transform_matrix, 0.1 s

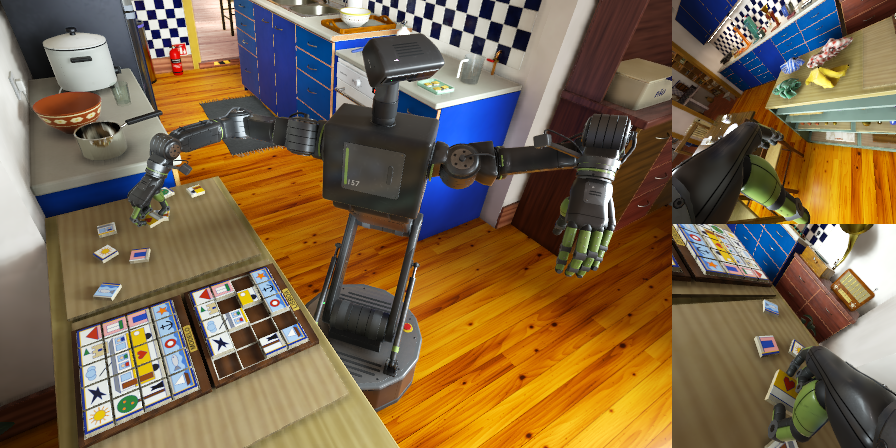R 295 -592 58, 0 -1 -100, 96 -28 0, 27, tips 16 19 107, 16 76 108, 7 45 63, -10 42 56, -22 42 51. L 325 430 311, 0 0 -100, -100 0 0, 96, tips 15 12 123, 21 -106 124, 4 -106 125, -13 -107 122, -28 -104 102. Base. Camera 1016 185 813, -75 -23 -62, -32 95 4
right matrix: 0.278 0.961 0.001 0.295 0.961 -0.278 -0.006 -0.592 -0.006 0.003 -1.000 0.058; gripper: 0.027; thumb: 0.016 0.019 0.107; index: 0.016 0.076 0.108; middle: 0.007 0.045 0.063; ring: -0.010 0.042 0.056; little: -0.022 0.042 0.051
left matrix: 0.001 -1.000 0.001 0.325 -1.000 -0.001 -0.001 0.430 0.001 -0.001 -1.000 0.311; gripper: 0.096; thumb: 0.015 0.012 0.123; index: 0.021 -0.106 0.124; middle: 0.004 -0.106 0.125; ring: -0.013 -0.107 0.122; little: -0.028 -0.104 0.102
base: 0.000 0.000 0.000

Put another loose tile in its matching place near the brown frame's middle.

right matrix: 0.328 0.945 0.000 0.315 0.945 -0.328 0.006 -0.539 0.006 -0.002 -1.000 0.058; gripper: 0.012; thumb: 0.017 0.031 0.104; index: 0.018 0.064 0.103; middle: 0.007 0.045 0.062; ring: -0.010 0.042 0.057
left matrix: 0.001 -1.000 0.001 0.325 -1.000 -0.001 -0.002 0.429 0.002 -0.001 -1.000 0.312
